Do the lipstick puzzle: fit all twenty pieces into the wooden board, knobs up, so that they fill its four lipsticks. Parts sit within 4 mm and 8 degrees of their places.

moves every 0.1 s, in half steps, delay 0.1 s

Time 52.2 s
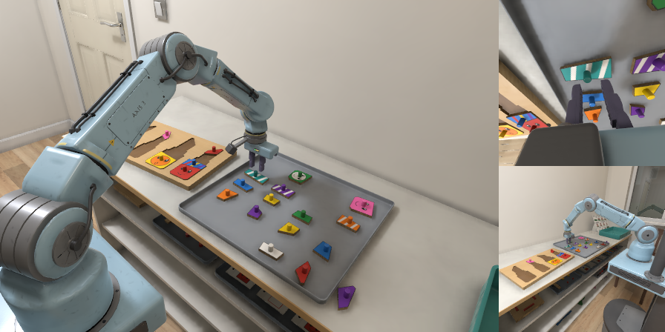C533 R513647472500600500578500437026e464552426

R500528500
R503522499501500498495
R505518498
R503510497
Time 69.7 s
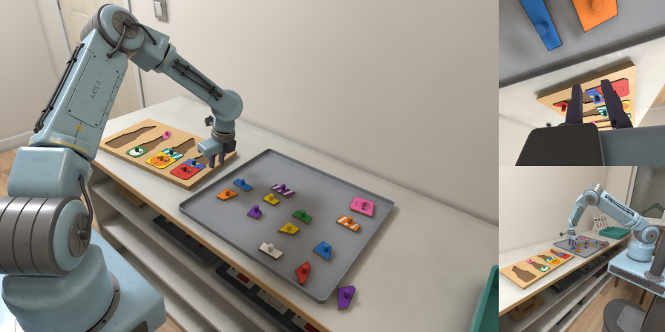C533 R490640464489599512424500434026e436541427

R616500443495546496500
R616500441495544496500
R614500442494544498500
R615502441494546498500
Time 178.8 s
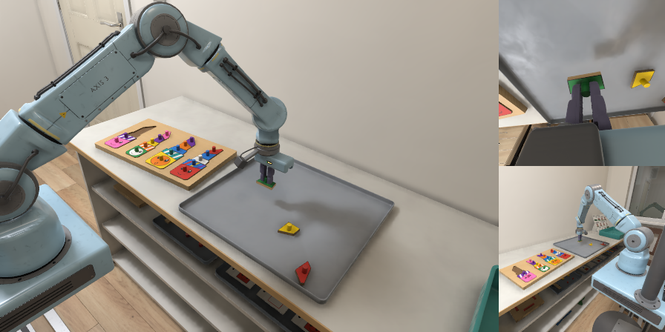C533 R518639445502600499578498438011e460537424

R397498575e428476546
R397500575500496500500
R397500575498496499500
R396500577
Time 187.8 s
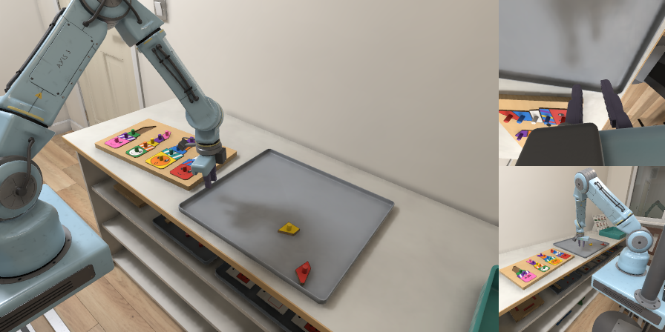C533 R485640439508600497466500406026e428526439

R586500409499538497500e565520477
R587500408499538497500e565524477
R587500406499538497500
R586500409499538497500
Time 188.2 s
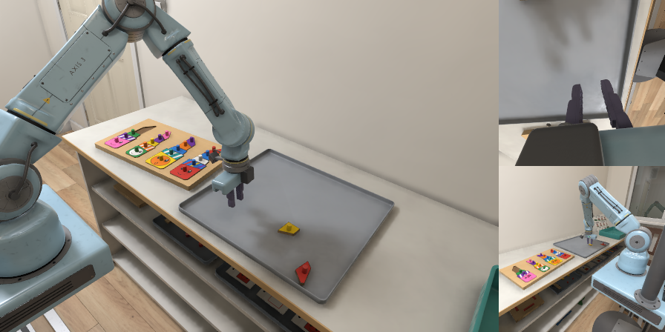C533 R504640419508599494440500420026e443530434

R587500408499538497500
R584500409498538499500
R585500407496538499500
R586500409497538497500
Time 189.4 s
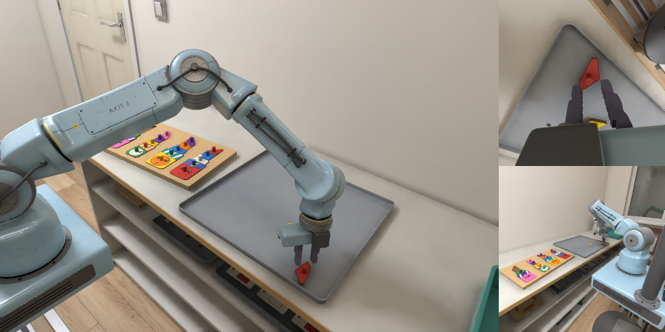C533 R544647376503599485402500481026e478558416

hold
R499512502e502512505
R497524501e503520508
R497530501
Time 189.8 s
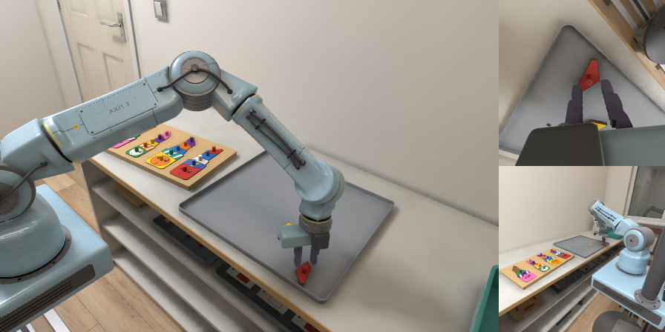C533 R544649376503599485402500481026e478559416

R497526501500500500495
R497522501
R496514500
R496506499
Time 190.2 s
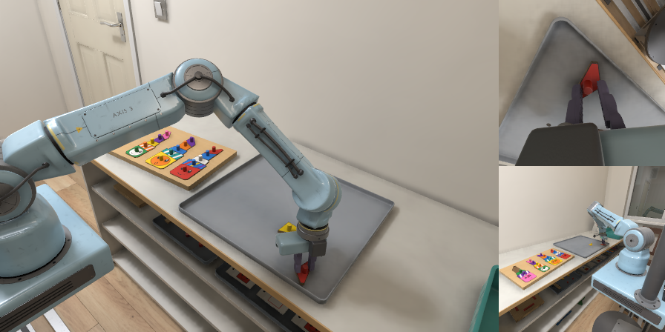C533 R543654376503599485402500481021e479563417

hold
hold
R500500500500500500479
hold
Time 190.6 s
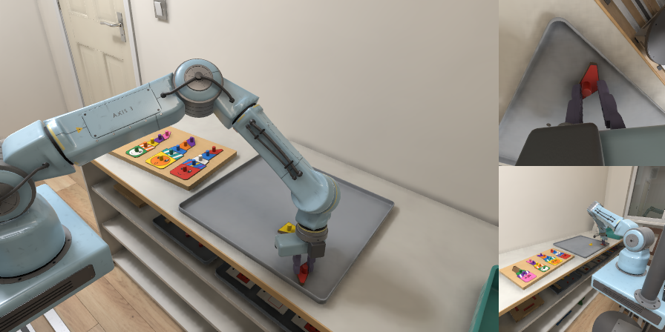C533 R543654376503599485402500481021e479563417

hold
hold
hold
hold
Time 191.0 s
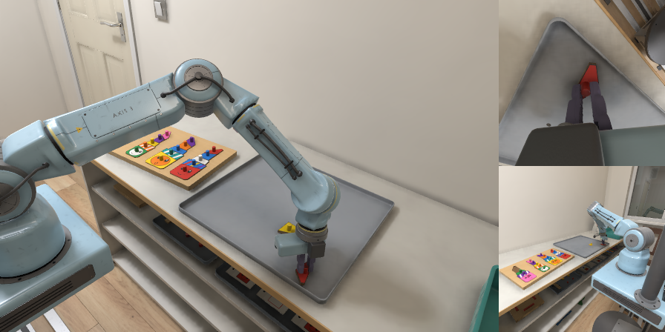C533 R543654376503599485402500481011e479563417

hold
hold
R500476500
R499452504500498500500
R486436518500488500500
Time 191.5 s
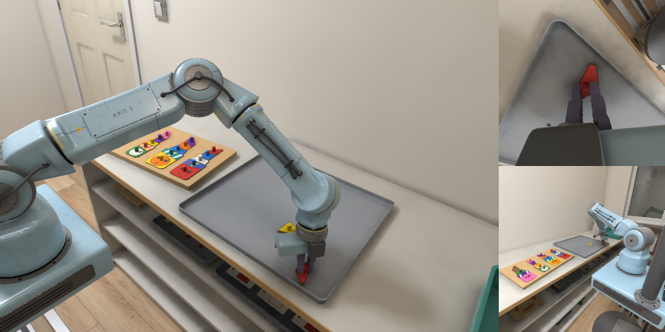C533 R543653376503599485402500481011e479562417

R470438537498478499500
R447454567498470499500
R429474592498464499500
R420490604498460499500
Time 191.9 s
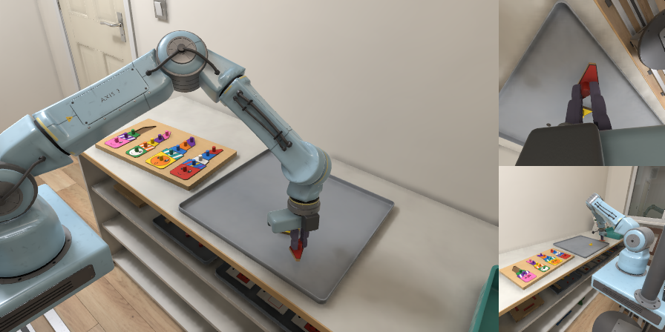C533 R536640384506599486406501466011e470549422

R417496605499460497500
R418500603498460499500
R417500605496460499500e418470549
R419500605496458499500e417476546
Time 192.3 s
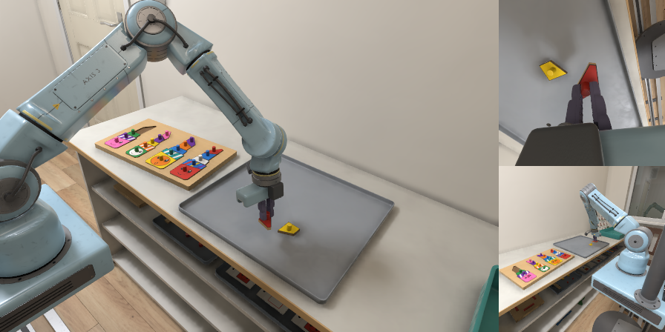C533 R519639407511598487420501440011e452538433

R419500605498458499500e418476538
R420500604498460499500
R418500603498460499500
R417500605496460500500
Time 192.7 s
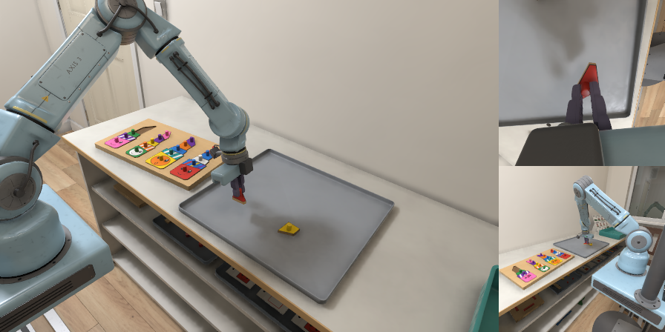C533 R501639430516598489443500418011e434533442

R419500605496460500500
R419500605498460499500
R417500605498460499500
R417500605496460499500
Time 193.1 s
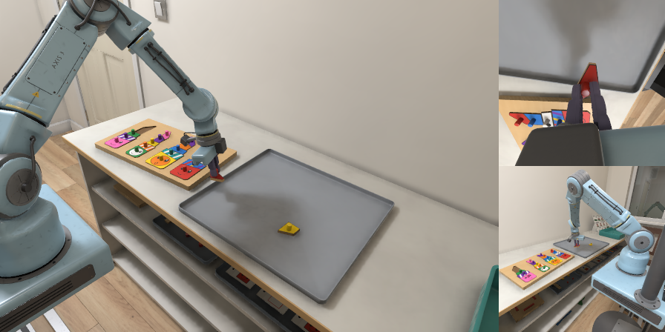C533 R483639453520598492471498404011e416531448

R416502607496458500500
R419500605497458501500
R420500604498460499500
R417502605496460499500e434524519
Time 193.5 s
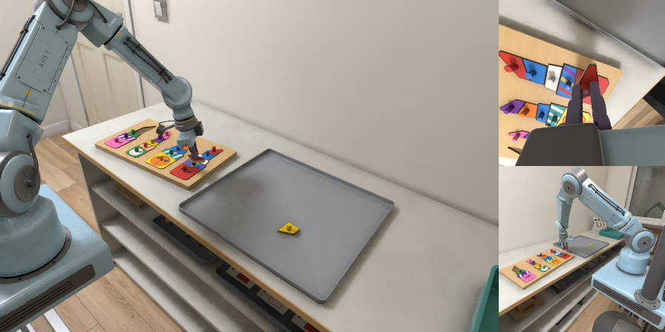C533 R465639476522598496501496400011e401533452

R418502603496460500500e439530519
R418500603496460500500e450530517
R417500605496458500500e459530516
R416500607497458501500
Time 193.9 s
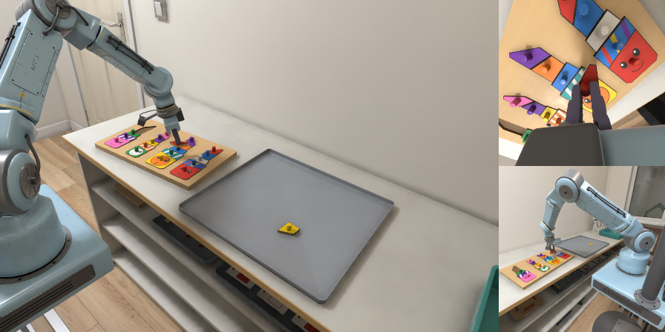C533 R447639499523597499531492405011e388539456

R416502607497460501500
R418502603496460500500
R415502604496460500500
R420502602496462500500
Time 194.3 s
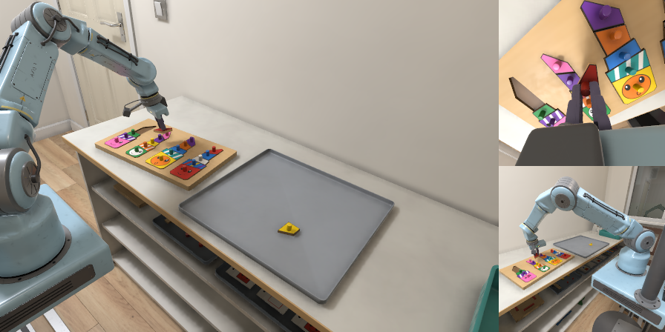C533 R429639522522597503559489420011e381548460

R423504596495462502500
R435512582497466503500
R451524564499474502500
R472534536500484500500
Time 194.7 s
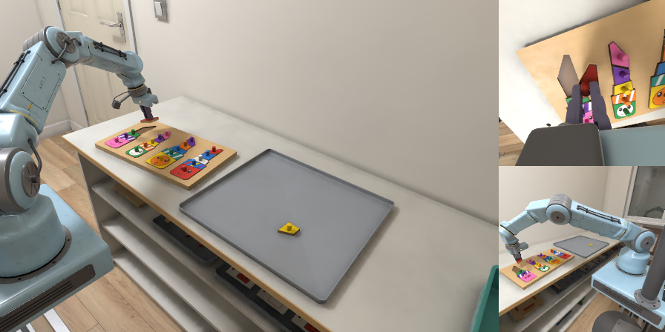C533 R412640542520598505579487440011e381562466

R491536512
R502522501
hold
hold
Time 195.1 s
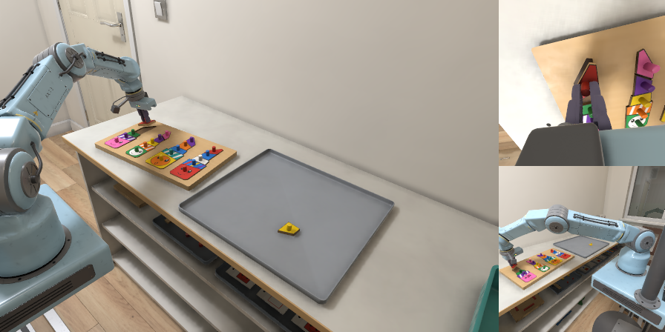C533 R408646547520598507583487446011e382571468

hold
R500502500
R500506500
R499510502500502500500
R501512503
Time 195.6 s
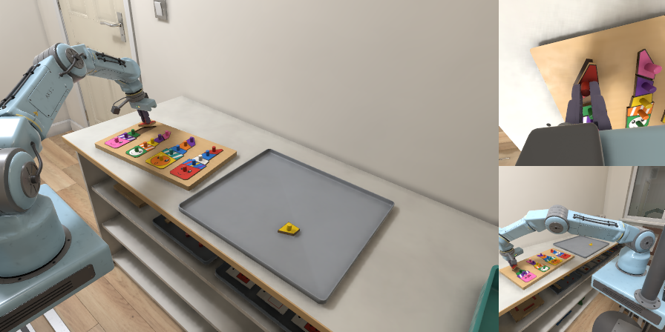C533 R408647547520598507583487445011e382571468

R502512501
R501512498
R498508499
R495506502501500503500
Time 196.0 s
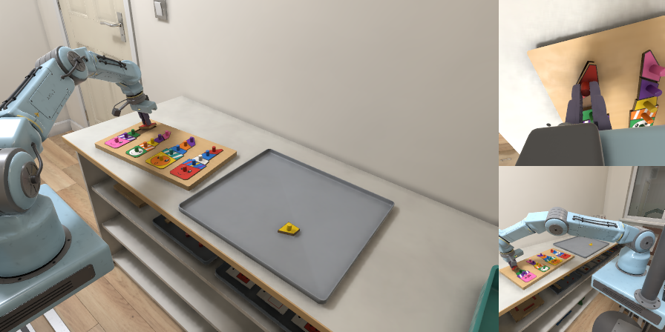C533 R409650547520598506582487445011e383573469

R499506502505500509500
R502508501509500514500
R502508501510500517500
R502504501508500512500
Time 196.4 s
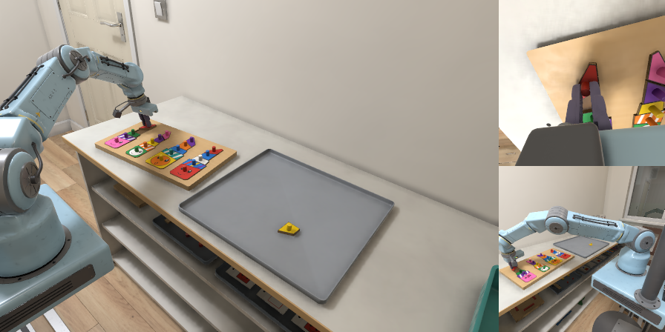C533 R409651548514599510583494444011e384571469

hold
hold
R497500501500500500515
R495500502
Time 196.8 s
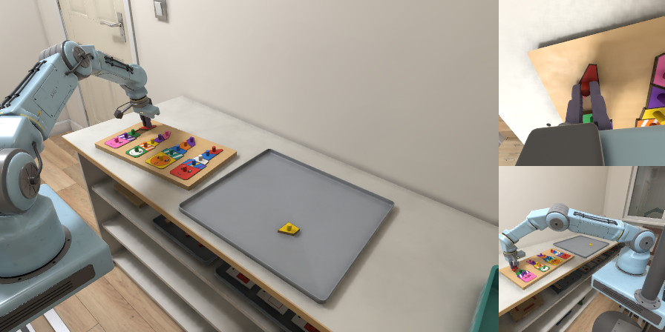C533 R409652548509599513583500444011e386569468

hold
hold
hold
hold
hold
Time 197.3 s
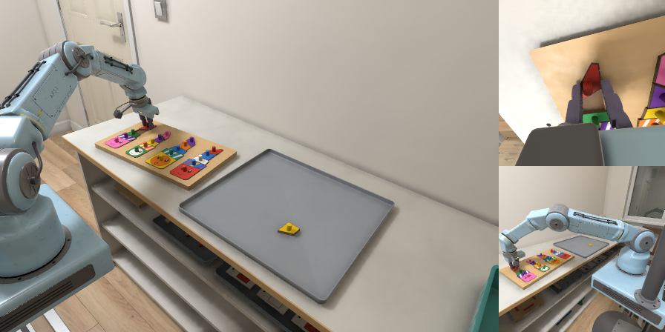C533 R408652548509599514583500444026e386569468

R499474502
R501448498500502500500e490470492
R522444477500514500500
R549462448497530501500
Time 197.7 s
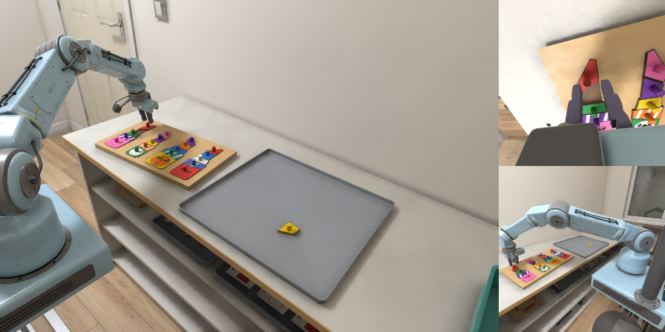C533 R408644547509599514582500443026e385566467

R574478424497546501500
R586490409497558501500
R591498403499562504500
R591500403499562504500
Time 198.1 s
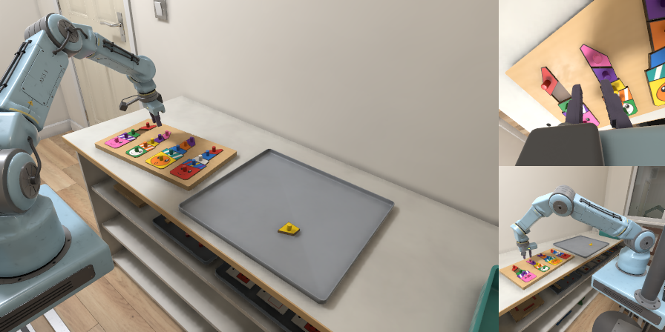C533 R425640530512599508556500417026e386552463

R591500403497562501500e518472488
R587500406497562501500e521480491
R587500406499560504500e532480491
R590500405499560504500
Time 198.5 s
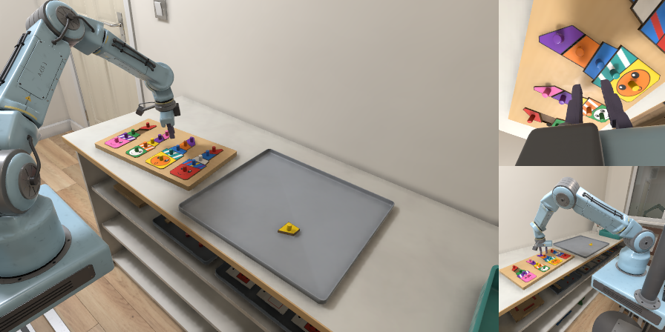C533 R444641509512599502512500401026e391545460

R590500405499562502500
R587500406499560502500
R587498406501560503500
R587500406501560503500
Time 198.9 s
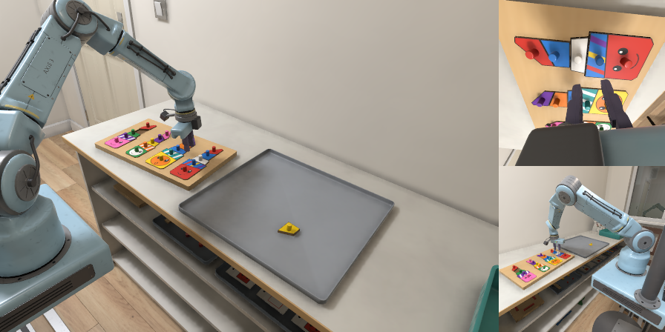C533 R463641488509600497467500406026e400541458

R588500404501562503500
R587500406501562503500e561510494
R587500406501560503500
R587500406502562501500
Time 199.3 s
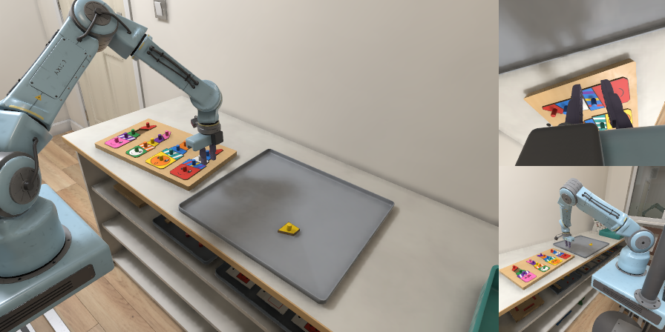C533 R482641467505600495428500431026e413542456

R589500406502562501500
R587500406502560501500
R588500408502560501500
R587500408503562499500
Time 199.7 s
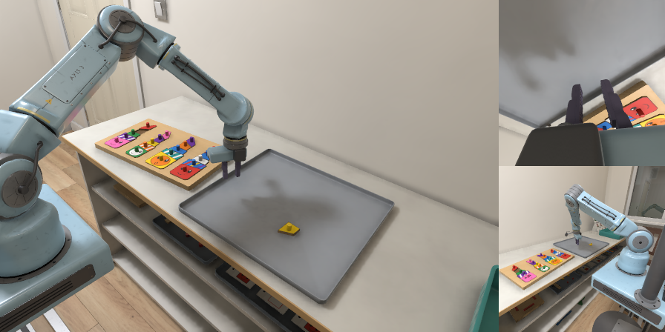C533 R502641447501600495404500471026e430545452

R587500408504560500500e580534472
R587500408504560500500
R589500406503560499500
R587502408503560499500
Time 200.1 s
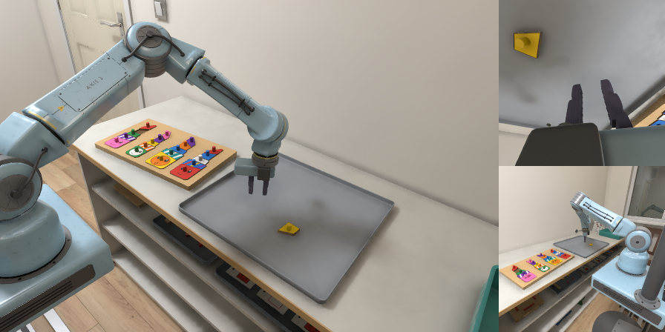C533 R521641426499600497402500517026e448552446

R575510420503560499500
R563520435503560499500
R541528458501550496500
R520530478501538496500
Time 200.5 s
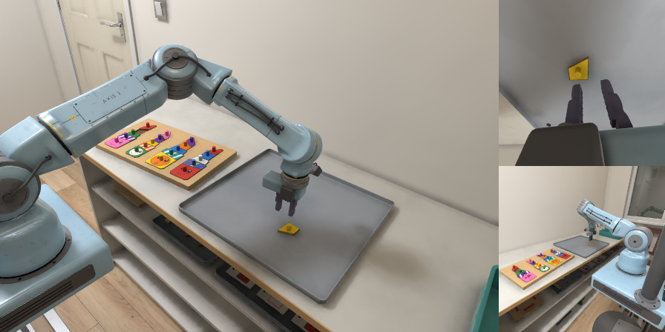C533 R536643410499600500419499559026e464561436

R507520494501520498500
hold
R500500500500500500500
hold
R500502500
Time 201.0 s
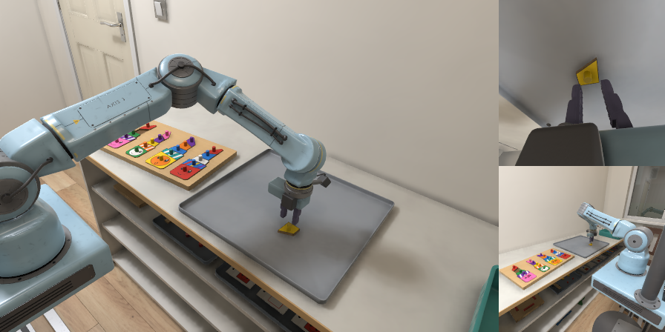C533 R538647408500600500427500569026e467566436

R500514500
R502526501
R502528501
R500526500500500500495
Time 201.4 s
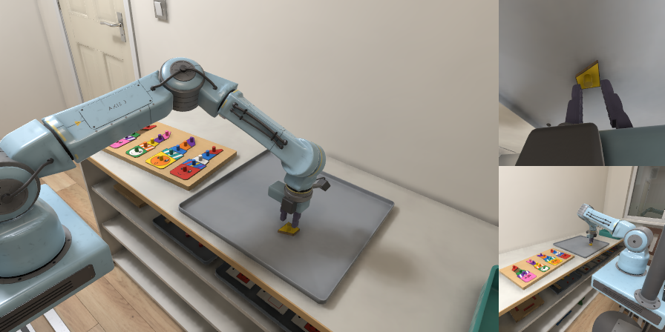C533 R538651408500600500427500569026e467568436

R497520501
R497514503
R497506503
hold
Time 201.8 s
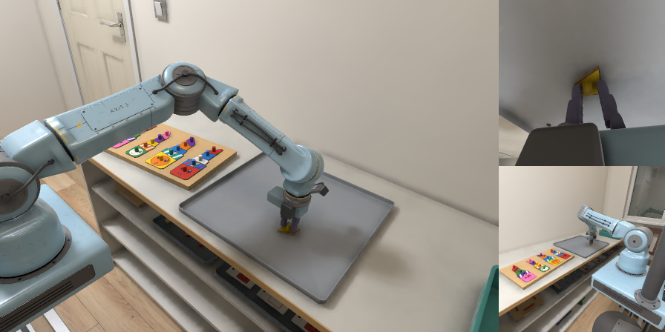C533 R537654409500600500427500569021e468571436

hold
R500500500500500500479
hold
hold
hold
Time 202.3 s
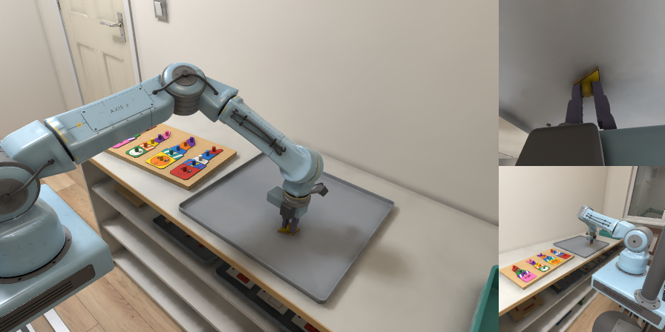C533 R537655409500600500427500569012e468571436

hold
hold
hold
hold
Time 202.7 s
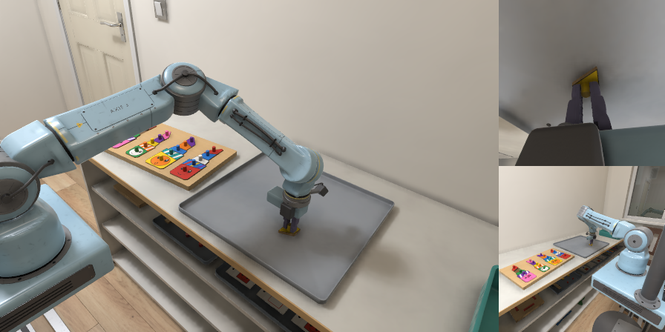C533 R537655409500600500427500569011e468571436

R500476500
R497452503500498500500e488472504
R483438517500484500500
R466440536498466499500
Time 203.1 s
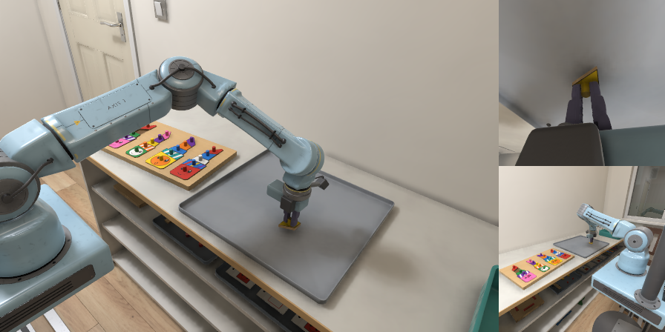C533 R537648409500600500426500567011e466568436

R439454562498450499500
R415474582498440499500
R407490592496436499500
R406498594496434499500e409460543
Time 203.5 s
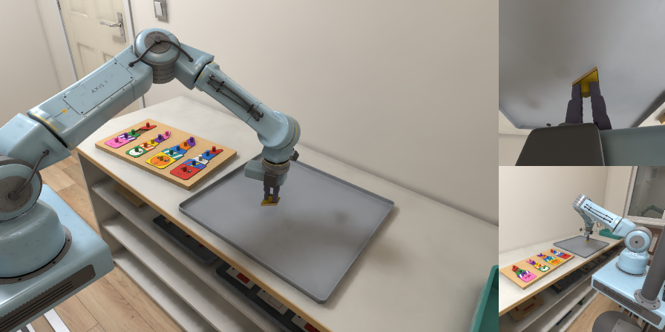C533 R522640424501600499406502534011e453555443

R406500594498434499500e410464537
R404500593497434501500e412468531
R406500589496434500500
R407500592496434500500
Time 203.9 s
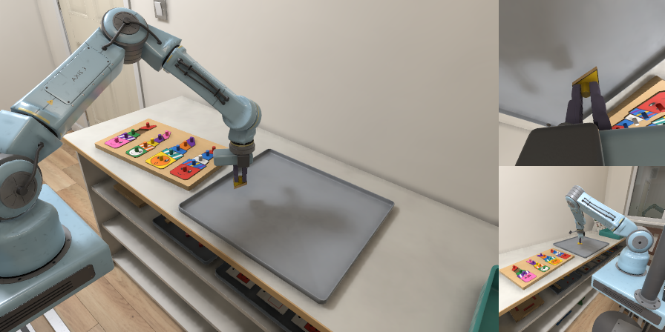C533 R501639444503600498401503484011e433546451

R404500593496434500500
R407500592496436500500
R407500592496436500500
R407500592496434500500
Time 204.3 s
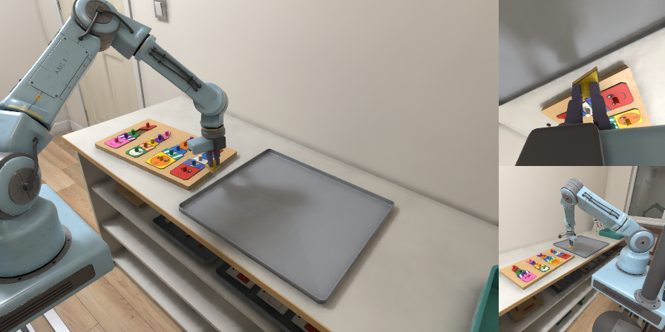C533 R481639465505600496422502438011e416541455

R407502592496434500500e432498509
R407500592496436500500e434504510
R405500591496436500500
R404500593495434502500
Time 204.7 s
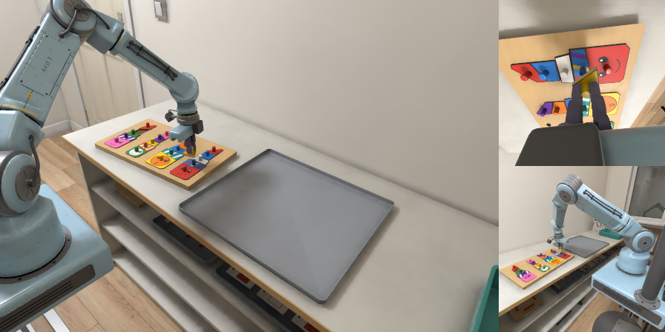C533 R460639485507600496461499408011e401540457

R407500592495436502500
R407502592493436501500
R405502591493434501500
R404502593495434502500
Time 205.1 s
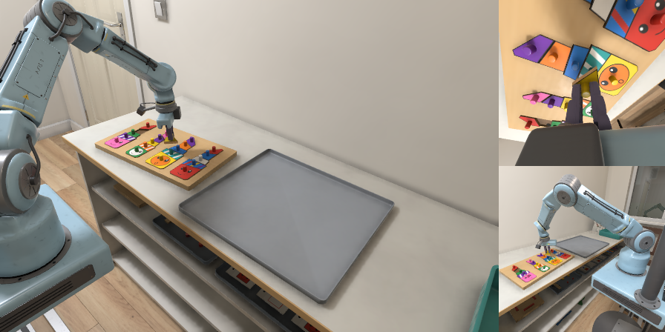C533 R440640505508600494510494401011e390542458

R407500592495436502500e467538517
R407502592493434501500
R405502591493434501500
R412504585495438502500
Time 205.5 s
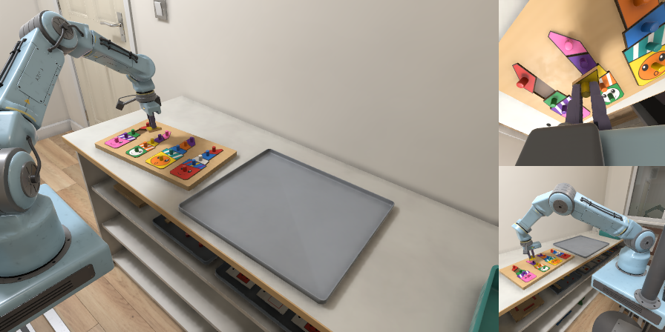C533 R419640525510599494557489418011e384551462

R425514573495446502500
R445526556495458502500
R470534531499478502500
R491534512502494501500
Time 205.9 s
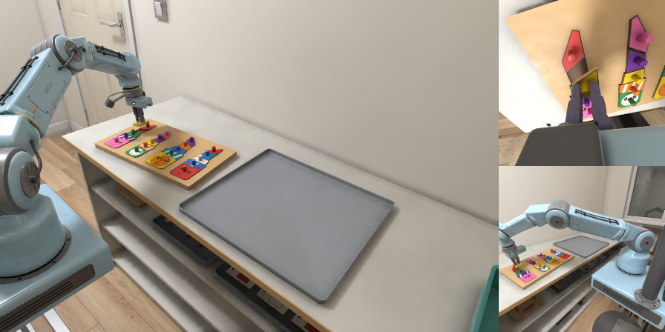C533 R404643540511599493582487445011e383565467

R500522500
hold
hold
hold
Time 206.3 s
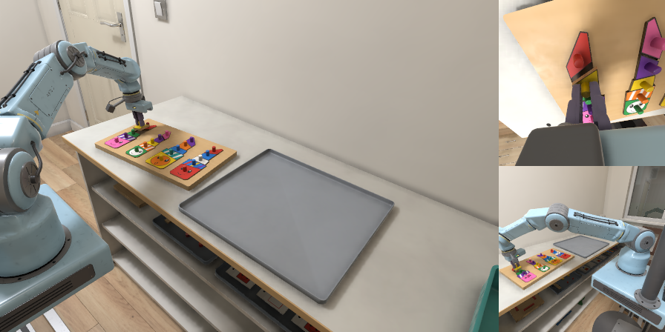C533 R404647540511599494583488445011e383569468

hold
R500504500497500501500
R500510500
R500514500
R497512501
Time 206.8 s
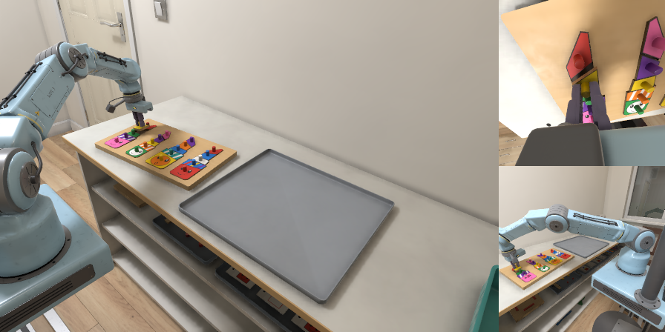C533 R404648540511599493583487445011e384570468

R499510502
R497508501
R496504500
R497504501504498506500
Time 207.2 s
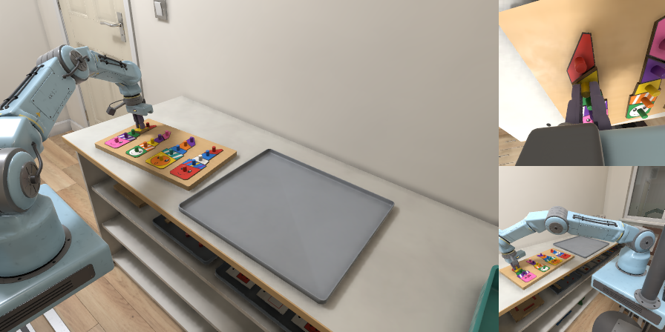C533 R404650540511599493583487445011e384572469

R500508500509498514500
R500510500512500518500
R500506500508502512500
hold
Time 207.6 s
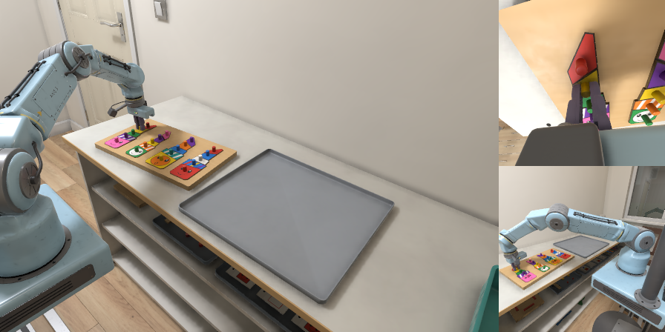C533 R404652540502600499584498445011e386568468

hold
R497502501500500500515
R495502502
hold
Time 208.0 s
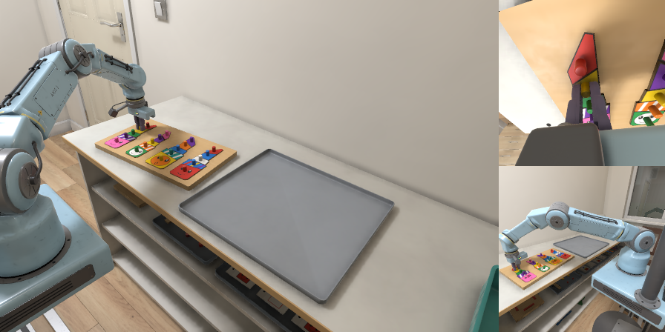C533 R404652540500600500583500445013e387567468

hold
hold
hold
hold
R499484502
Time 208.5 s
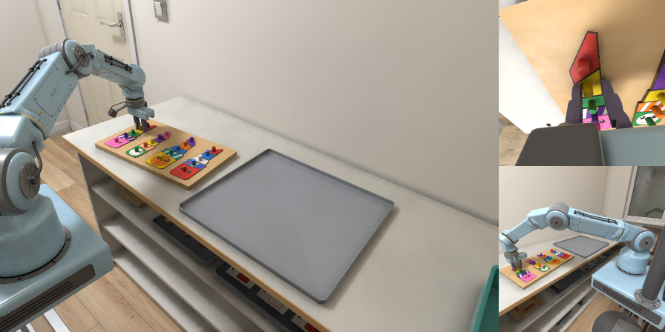C533 R403652541500600500583500445026e387568468

R497466503
R497452503
R497448501500500500540
R500442500500500500540
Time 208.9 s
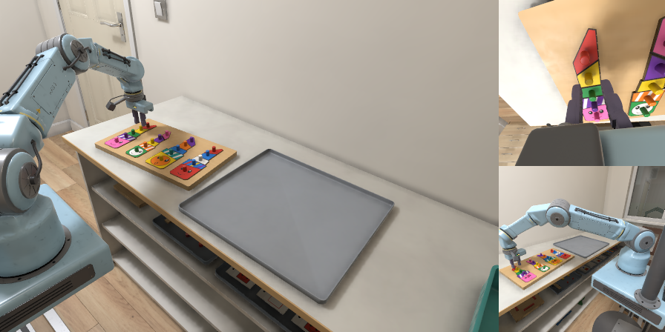C533 R403644541500600500583500445026e386564467

R500440500500500500540
R500440500500500500540
R500444500500500500540
R500450500500500500540
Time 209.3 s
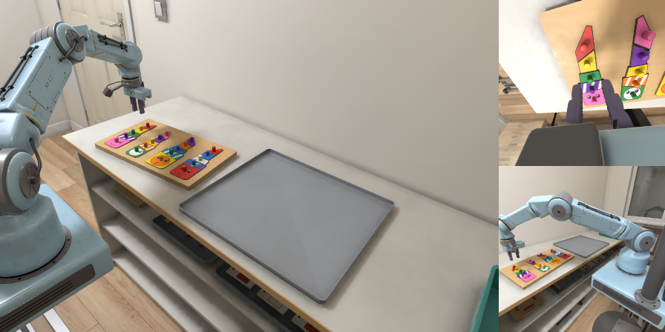C533 R403631541500600501583500445031e386557465

R500462500500500500536
R500480500
hold
hold
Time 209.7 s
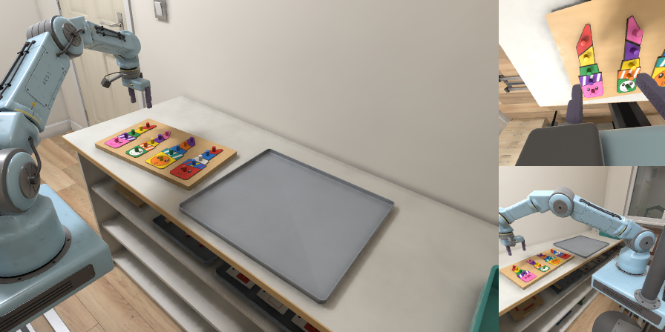C533 R403624541500600501583500445072e386553463

R500500500
hold
hold
hold
